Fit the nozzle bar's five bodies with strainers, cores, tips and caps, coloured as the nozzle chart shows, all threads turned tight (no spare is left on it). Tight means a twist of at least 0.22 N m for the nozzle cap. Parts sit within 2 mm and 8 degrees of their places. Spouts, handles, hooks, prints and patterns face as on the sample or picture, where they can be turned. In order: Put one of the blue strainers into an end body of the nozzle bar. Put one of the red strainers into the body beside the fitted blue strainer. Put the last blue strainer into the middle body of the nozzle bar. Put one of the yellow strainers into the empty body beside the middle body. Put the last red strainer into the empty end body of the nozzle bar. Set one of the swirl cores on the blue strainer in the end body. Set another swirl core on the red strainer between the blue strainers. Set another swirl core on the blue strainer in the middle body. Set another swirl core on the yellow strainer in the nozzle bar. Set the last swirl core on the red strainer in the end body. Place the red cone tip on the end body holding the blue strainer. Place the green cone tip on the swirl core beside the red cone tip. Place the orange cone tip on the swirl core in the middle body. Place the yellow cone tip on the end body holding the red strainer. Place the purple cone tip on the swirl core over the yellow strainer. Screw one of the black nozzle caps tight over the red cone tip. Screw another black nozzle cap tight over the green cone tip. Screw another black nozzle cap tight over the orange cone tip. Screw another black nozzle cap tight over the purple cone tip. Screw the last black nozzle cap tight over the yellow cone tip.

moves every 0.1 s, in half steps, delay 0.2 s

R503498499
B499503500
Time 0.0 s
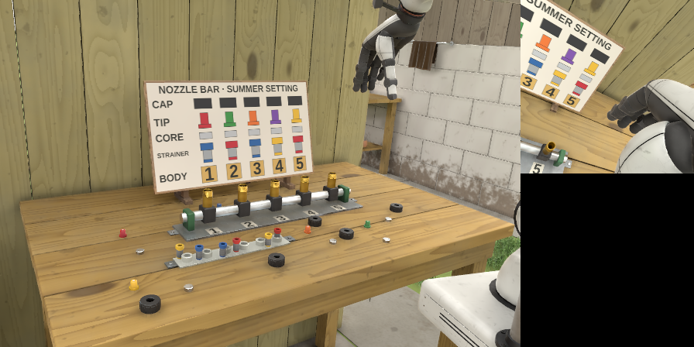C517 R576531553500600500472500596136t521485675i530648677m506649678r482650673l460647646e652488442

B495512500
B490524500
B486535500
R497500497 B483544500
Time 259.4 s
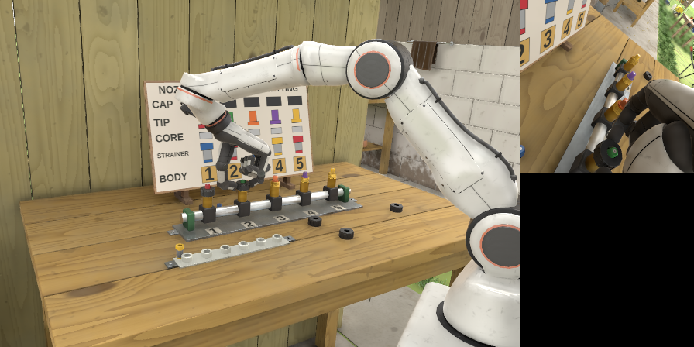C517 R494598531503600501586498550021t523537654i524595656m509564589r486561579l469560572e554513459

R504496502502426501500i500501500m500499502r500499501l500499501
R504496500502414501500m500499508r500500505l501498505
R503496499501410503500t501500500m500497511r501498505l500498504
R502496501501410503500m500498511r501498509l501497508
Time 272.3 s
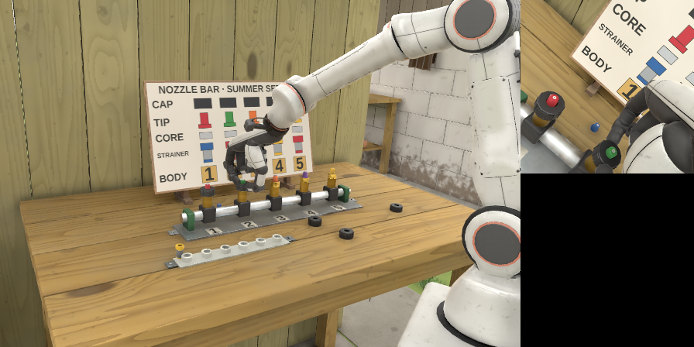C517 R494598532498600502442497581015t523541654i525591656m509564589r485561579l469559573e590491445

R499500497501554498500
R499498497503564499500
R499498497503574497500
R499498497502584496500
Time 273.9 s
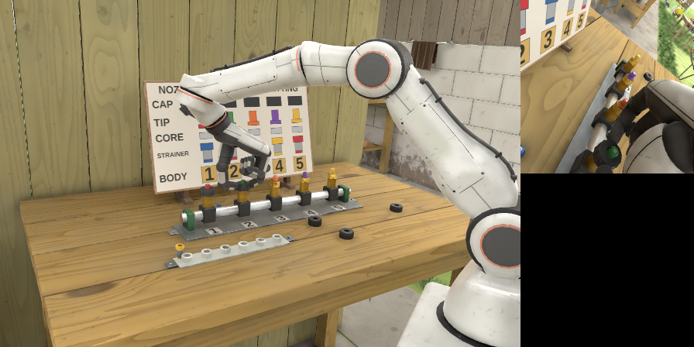C517 R494598531503600501586497551019t523539654i524594656m509564589r485561579l469559573e554513459

R503498499500498500500
R504498500500472500500i500501500m500499505r500498503l500499502
R504498502500438500500t501500500m500499508r501497509l499499505
R504496502499418502500m500499508r501499507l500498505
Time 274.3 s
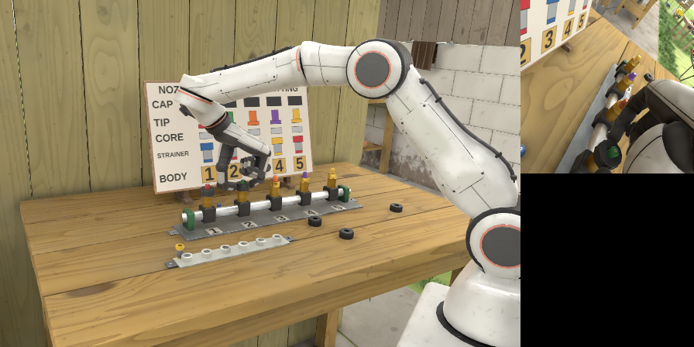C517 R494598531503600501584497553022t523537654i524596656m509564589r485561580l469559573e554513459

R504496502499412502500m500500509r501499504l501498508
R504496502501410503500m499499508r500500503l502498506
R502498501501410503500m499499507l501500504
R503498499501410503500r499500503l501500502
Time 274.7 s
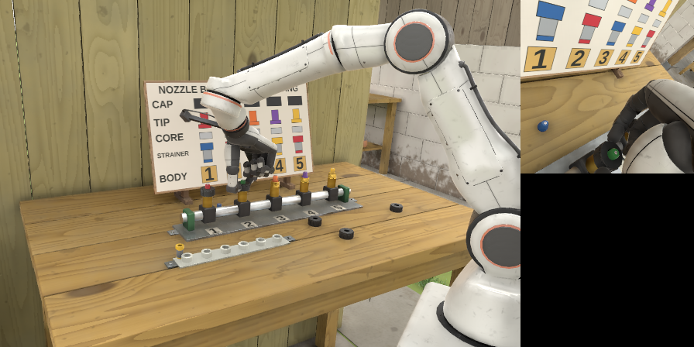C517 R494598532502600501538498592021t524537654i524596656m509563600r487558587l469556580e567501451

R502496501501418503500m500500502r499500503l501500502
R502496501501428503500
R504496502501436503500r500500503
R504496500500446504500l500499500
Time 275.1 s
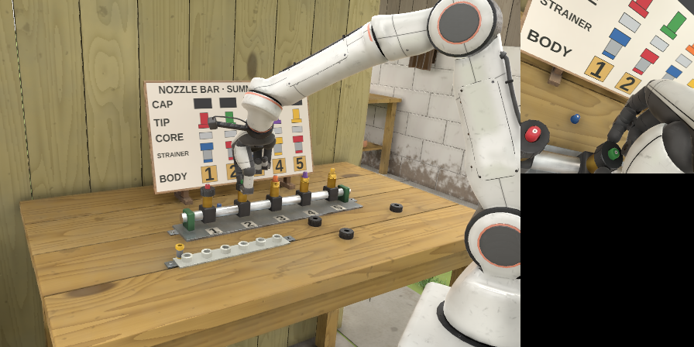C517 R493598532501600502469498595021t524537654i524596656m509562605r486558591l470556584e585492445

R504496502500456504500r500499502
R502498501499462502500
R502498501499464502500
R504498502499466502500
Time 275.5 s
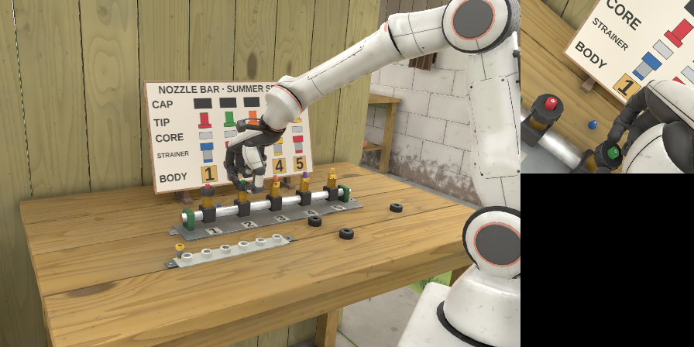C517 R493598532500600503437498578021t524537654i524596656m509562605r486557594l469555584e589491446

R504496502499468502500
R502496501499468502500
R500498500499468502500
R500498500499464502500
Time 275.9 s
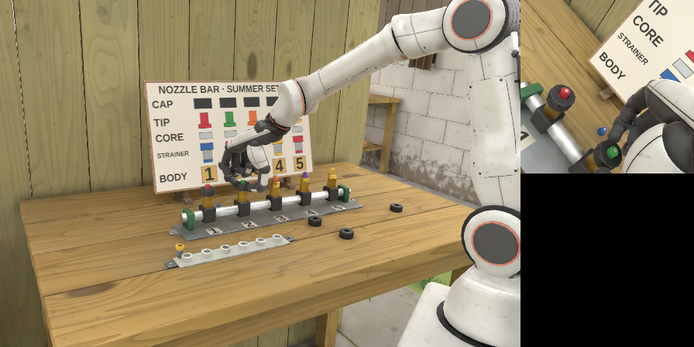C517 R494598532499600503420498560021t524537654i524596656m509562605r486557594l469555584e590491447

R502498501497460501500
R500498500497456503500
R499498502498450504500
R499498502499446502500
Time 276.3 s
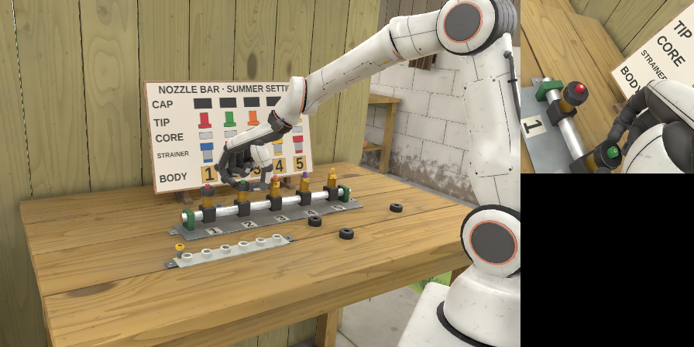C517 R494598532499600502406498534021t524537654i524596656m509562605r486557594l469555584e589493452

R500498500497436501500
R500500500497424501500
R500500500497416501500
R500500500496414498500
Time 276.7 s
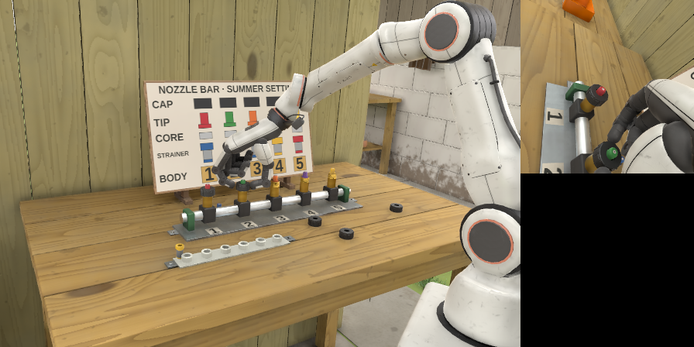C517 R493598532498600501400498493021t524537654i524596656m509562605r486557594l469555584e586496459

R501500498496414498500t501502500i500498500
R501500498496414498500t501505500i500495500
R501500498496418498500
R499500497497438497500t499499500i500495500
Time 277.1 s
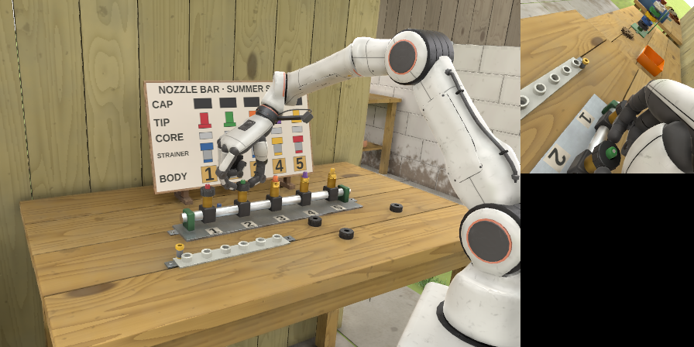C517 R493598532497600500425498434020t524538654i524595656m509562605r486557594l469555584e576507474

R499500497497468497500t499499500i500499499
R503500497497508497500t500503499i501496498m500500497r500501497l501501498
R504500500499548497500t501507498i501494497m500499495r500500496l501501496
R504498500500572500500t501507498i501493498r500500496
